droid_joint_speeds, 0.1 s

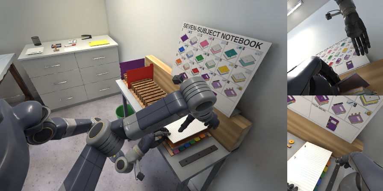R joints -39 104 58 60 -66 -98 -11, 612 -83 180, -9 20 -97, 99 -3 -10, 96, tips 15 -12 123, 21 106 124, 4 106 125, -13 107 122, -28 104 102. L joints 20 48 -95 93 -74 -81 111, 565 2 58, 99 -9 -9, -10 -19 -98, 0, tips 14 -38 125, 21 -52 125, 4 -54 126, -13 -52 122, -27 -50 109. Torso joints 337. Base. Camera 277 -320 594, 37 71 -60, 88 -47 -1

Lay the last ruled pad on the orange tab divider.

[0.00, 0.00, 0.00, 0.00, 0.00, 0.00, 0.00, 0.00, 0.000, 0.000, 0.000, 0.000, 0.000, 0.000, 0.000, 0.000, 0.000, 0.000, 0.000, 0.000, 0.000, 0.000, 0.000, 0.01, -0.03, 0.12, 0.19, 0.31, 0.08, -0.23, 1.00, 0.000, 0.000, 0.000, -0.001, -0.013, 0.007, 0.000, 0.000, 0.000, 0.000, 0.000, 0.000, 0.000, 0.000, 0.000, 0.000, 0.000, 0.000, 0.00]
